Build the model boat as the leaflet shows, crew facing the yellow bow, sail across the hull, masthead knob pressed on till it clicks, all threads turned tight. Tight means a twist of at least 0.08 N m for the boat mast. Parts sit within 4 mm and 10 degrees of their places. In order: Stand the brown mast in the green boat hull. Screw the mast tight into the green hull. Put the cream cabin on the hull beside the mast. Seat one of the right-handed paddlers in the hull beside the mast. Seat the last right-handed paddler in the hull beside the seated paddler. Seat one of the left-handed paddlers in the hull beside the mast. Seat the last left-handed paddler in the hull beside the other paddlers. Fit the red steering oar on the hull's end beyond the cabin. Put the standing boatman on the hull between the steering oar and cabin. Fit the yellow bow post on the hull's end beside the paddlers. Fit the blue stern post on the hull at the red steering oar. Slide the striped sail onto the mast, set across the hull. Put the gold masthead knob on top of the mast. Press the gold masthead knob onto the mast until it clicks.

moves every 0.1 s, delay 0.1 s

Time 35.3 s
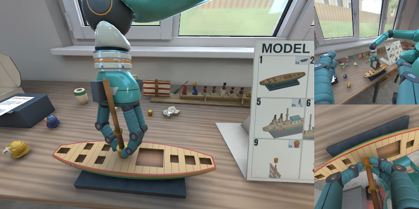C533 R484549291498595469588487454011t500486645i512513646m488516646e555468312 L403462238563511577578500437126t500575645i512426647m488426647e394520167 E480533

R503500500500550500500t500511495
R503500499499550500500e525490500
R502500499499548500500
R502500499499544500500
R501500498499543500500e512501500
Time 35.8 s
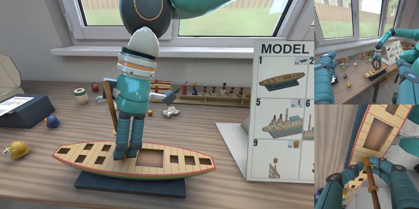C533 R485549291474595482519487403011t500486645i512513646m488516646e567464312 L403462238563511577578500437126t500575645i512426647m488426647e394520167 E480533

R501500498500543500500
R500500498500543500500
R500501498499544500500
R499501498499546500500
R499501498500548500500
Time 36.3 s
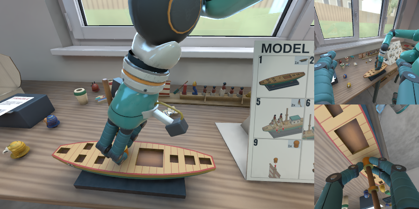C533 R485549290469595507442487420011t500486645i512513646m488515646e568469312 L403462238563511577578500437126t500575645i512426647m488426647e394520167 E480533

R498501498500551500500
R497501498500555500500
R497501499500556500500
R497501500500557500500
R496501500500557500500
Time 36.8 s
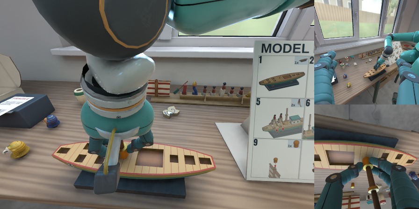C533 R485549289489595530401487506011t500486645i512513646m488515646e554483310 L403462238563511577578500437126t500575645i512426647m488426647e394520167 E480533

R496501501500556499500e468519489
R497501501499556499500e469500493
R497501502499556500500e470483497
R497501503500556499500e474479498
R498501503500557499500e481488497
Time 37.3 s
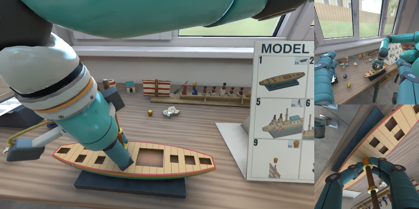C533 R484549289520595524455487588011t500485645i512512646m488515646e538482306 L403462238563511577578500437126t500575645i512426647m488426647e394520167 E480533

R498501504500557500500e489493498
R499501504500556500500e497501499
R499501504499556499500e503508499
R500501504499556499500
R501501504499556500500
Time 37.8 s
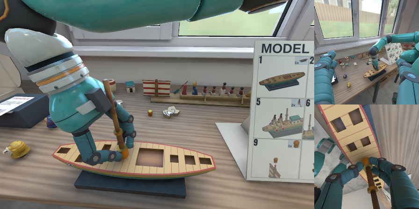C533 R483549290531595494554487583011t500485645i512512646m488515646e537483306 L403462238563511577578500437126t500575645i512426647m488426647e394520167 E480533

R501501504499551500500
R501500503499531499500
R501500501500511499500
hold
hold
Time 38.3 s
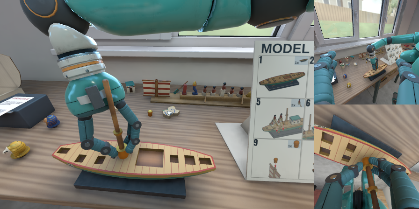C533 R483549290525595481587487548011t500485645i512512646m488515646e543486306 L403462238563511577578500437126t500575645i512426647m488426647e394520167 E480533

Rt500509497i500494498m500495498
Rt500503499i500498499m500498499
Rt500499500i500501500m500501500
Rt500498500i500502500m500502500
Rt500497500i500504500m500504500
hold
Rt500498500
Rm500499500
Ri500502500m500499500
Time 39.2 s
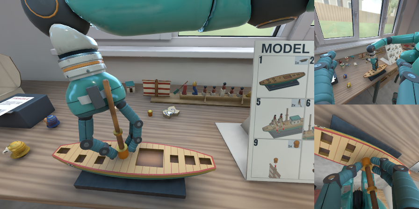C533 R483549290525595480587487548020t500481646i512517646m488518646e542486306 L403462238563511577578500437126t500575645i512426647m488426647e394520167 E480533

Rt500499500i500502500m500500501
R500500500500495500500i500502500
R499501499500474500500m500501500
R499501497500454500500e484489498
R499500496500446500500
R500499497500445500500
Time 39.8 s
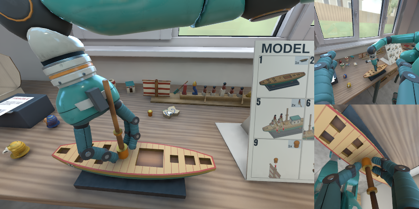C533 R483550290532595497547487587022t500480646i512519646m488519646e537483306 L403462238563511577578500437126t500575645i512426647m488426647e394520167 E480533

R501500497500445500500
R502500498500444501500e499486503
R502500498500444500500
R503500499500445500500
R503500499500445500500e513484507
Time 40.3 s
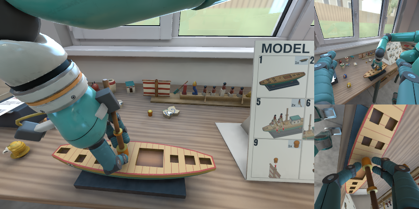C533 R484550290518595526448487584022t500480646i512519646m488519646e537476307 L403462238563511577578500437126t500575645i512426647m488426647e394520167 E480533

R503500500500445500500
R503500500500445500500
R503500501500445500500e526481508
R503500502500445500500
R502500502500444500500
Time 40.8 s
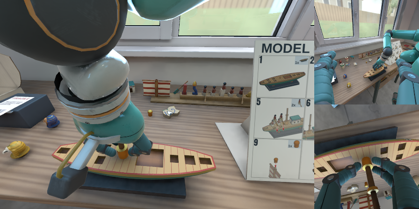C533 R485549290487595529401487497022t500480646i512519646m488519646e550466311 L403462238563511577578500437126t500575645i512426647m488426647e394520167 E480533

R502500502500445500500e529478503
R501500503500446500500
R500500502500449500500e514473499
R500500502500454500500
R499499503501458500500e499474497
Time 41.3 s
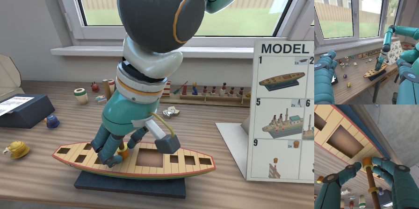C533 R485550290469595505446487417022t500480646i512519646m488519646e560453312 L403462238563511577578500437126t500575645i512426647m488426647e394520167 E480533

R499499502500463500500
R499499501500466500500
R499500501500467500500
R499501501500467500500e503510502
R498500501500466500500e510526505
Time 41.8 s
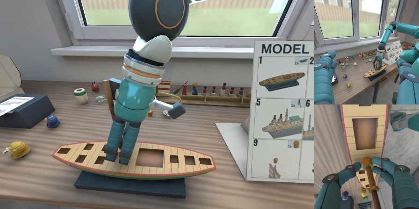C533 R484550291472595485508487401022t500480646i512519646m488519646e559448311 L403462238563511577578500437126t500575645i512426647m488426647e394520167 E480533

R499500501500465500500e512536505
R499500501501459500500e507542503
R498500501501453500500e496538500
R498501500500449500500
R497500500500446501500
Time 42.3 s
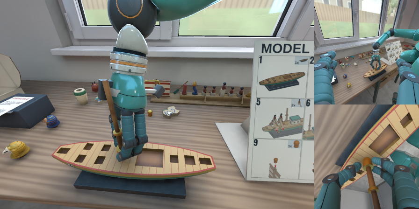C533 R484550291491595469577487437022t500480646i512519646m488519646e558467312 L403462238563511577578500437126t500575645i512426647m488426647e394520167 E480533

R498500499500461501500
R499500500501483500500
R500500501501496500500
hold
Rt500502500i500499500m500499500
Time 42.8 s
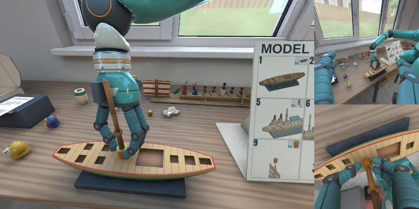C533 R484550291502595468594487468022t500480646i512519646m488519646e552469311 L403462238563511577578500437126t500575645i512426647m488426647e394520167 E480533

Rt500505500i500496500m500496500
Rt500505500
Rt500505500i500496500m500496500
Rt500505500i500496500m500501500
Rt500500499i500496500
Rt500502499i500499500m500499500
Rt500506497i500497498m500493498
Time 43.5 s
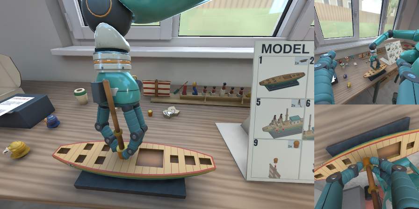C533 R484550291502595468594487468015t500484646i512514647m488518647e552469311 L403462238563511577578500437126t500575645i512426647m488426647e394520167 E480533

R500500499500501500500t500511496i500494497m500491497
R501500500500517500500m500493498e510496502
R503500500500539500500
R503500500500550500500e529491502
R503500499499550500500
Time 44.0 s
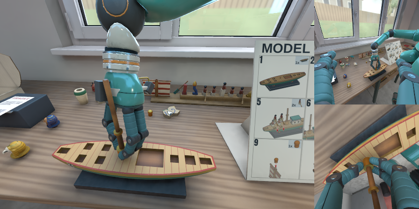C533 R484550291487595471569488428012t500486645i512514646m488516646e560466312 L403462238563511577578500437126t500575645i512426647m488426647e394520167 E480533

R502500499499547500500i500494498m500493498
R502500499499544500500e514491500
R501500498499542500500
R501500498499542500500e509503500
R501500498500541500500
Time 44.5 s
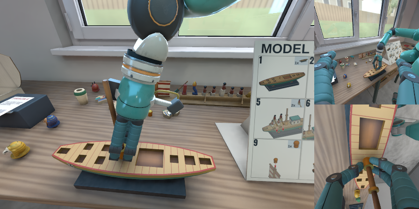C533 R485550291470595490494487401012t500486645i512514646m488516647e569463312 L403462238563511577578500437126t500575645i512426647m488426647e394520167 E480533

R500500498500542500500t500511496i500493498m500492497
R499500498499544500500t500512495i500492497m500491496
R499500498499546500500i500491497
R498500498500549500500m500491497
R498501498500553500500
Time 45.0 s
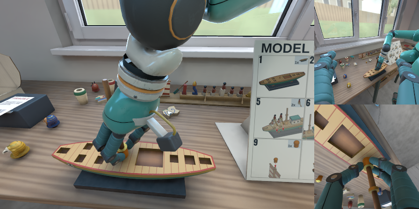C533 R485550290472595515422487438011t500486645i512513646m488516646e565472312 L403462238563511577578500437126t500575645i512426647m488426647e394520167 E480533

R497501498500556500500
R496500499499557500500
R496500500500556500500
R496501501500556500500e467520490
R496501501500557500500e469513490
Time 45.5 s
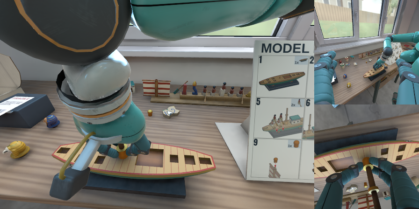C533 R484550289499595532407487536011t500486645i512513646m488515646e549485308 L403462238563511577578500437126t500575645i512426647m488426647e394520167 E480533

R496501502500557499500e470498493
R497501503499556499500e473486496
R497501503500556499500e479484498
R498501504500556500500e486493497
R499501504500556500500e493495499
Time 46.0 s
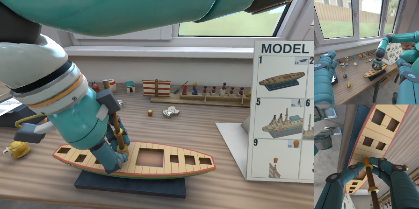C533 R484550289527595517485487598011t500486645i512513646m488515646e536481306 L403462238563511577578500437126t500575645i512426647m488426647e394520167 E480533

R499500504499557500500e499498500
R500500505499557499500e505505501
R501501505499556499500e512510502
R501501504500556499500e517511503
R502500503500542500500
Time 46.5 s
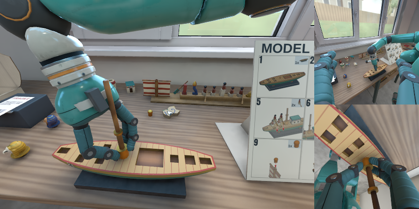C533 R483550290528595485577487562011t500486645i512513646m488515646e540484306 L403462238563511577578500437126t500575645i512426647m488426647e394520167 E480533

R501500502499520500500
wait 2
Rt500509496i500495498m500494498
Rt500503499i500498499m500498499
Rt500499500i500501500m500501500
Rt500498500i500502500m500502500
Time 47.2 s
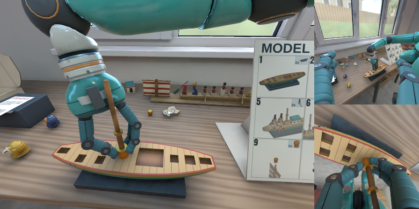C533 R483550290525595480587487548015t500484646i512514646m488516646e542485307 L403462238563511577578500437126t500575645i512426647m488426647e394520167 E480533

Rt500497500i500504500m500504500
Rt500497500
hold
Rt500498500m500501500
Ri500502500
R500500500
R500500500500495500500i500502501
R500500499500476500500
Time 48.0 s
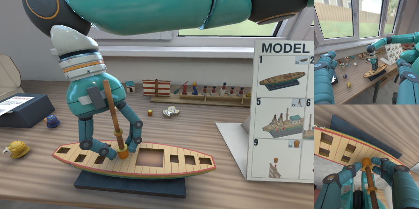C533 R483550291525595480586487549022t500480646i512518646m488519646e542485307 L403462238563511577578500437126t500575645i512426647m488426647e394520167 E480533

R499500497501457500500
R499500496501449500500
R500500497500448500500e488488499
R501500498500448500500
R502500497500448500500
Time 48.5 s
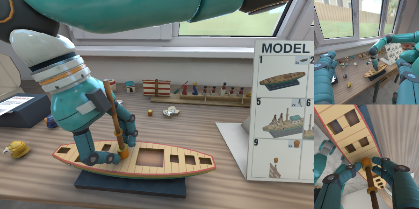C533 R483550290531595505523487597023t500480646i512520647m488519646e536480306 L403462238563511577578500437126t500575645i512426647m488426647e394520167 E480533

R502500497500448500500
R502500499500448500500e505485504
R503500499500448500500
R503500500500448500500
R503501500500448500500e517484507
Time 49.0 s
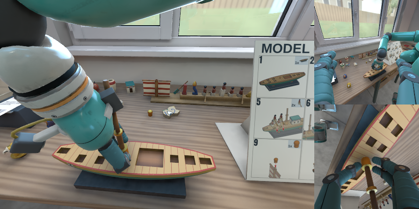C533 R484550289513595529432487572023t500480646i512520647m488519646e540473308 L403462238563511577578500437126t500575645i512426647m488426647e394520167 E480533

R502500501500448500500
R503500501500448500500
R503500501500448500500e527482506
R502500502500448500500
R501500503500448500500
